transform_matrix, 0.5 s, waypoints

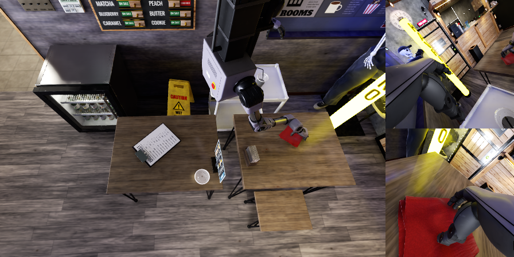R 569 -360 757, 1 -1 -100, 95 -32 2, 73, tips 15 3 124, 24 91 125, 5 91 125, -15 91 122, -37 89 109. L 579 301 1165, 26 -27 -93, -66 66 -37, 94, tips 15 8 124, 25 -101 125, 5 -102 126, -16 -101 122, -39 -98 105. Base. Camera -472 -681 2200, 17 41 -90, 93 -36 2
right matrix: 0.323 0.946 0.014 0.569 0.946 -0.323 -0.007 -0.360 -0.002 0.015 -1.000 0.757; gripper: 0.073; thumb: 0.015 0.003 0.124; index: 0.024 0.091 0.125; middle: 0.005 0.091 0.125; ring: -0.015 0.091 0.122; little: -0.037 0.089 0.109
left matrix: -0.707 -0.658 0.259 0.579 -0.707 0.656 -0.266 0.301 0.005 -0.371 -0.929 1.165; gripper: 0.094; thumb: 0.015 0.008 0.124; index: 0.025 -0.101 0.125; middle: 0.005 -0.102 0.126; ring: -0.016 -0.101 0.122; little: -0.039 -0.098 0.105
base: 0.000 0.000 0.000

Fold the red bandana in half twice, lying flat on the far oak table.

right matrix: 0.323 0.946 0.009 0.562 0.947 -0.323 -0.005 -0.358 -0.002 0.011 -1.000 0.754; gripper: 0.096; thumb: 0.015 -0.013 0.123; index: 0.026 0.109 0.123; middle: 0.005 0.109 0.125; ring: -0.016 0.102 0.122; little: -0.039 0.099 0.105
left matrix: -0.707 -0.658 0.259 0.579 -0.707 0.656 -0.266 0.301 0.005 -0.371 -0.929 1.164; thumb: 0.015 0.007 0.124; index: 0.026 -0.101 0.125; middle: 0.005 -0.102 0.125; ring: -0.015 -0.101 0.122; little: -0.039 -0.099 0.105
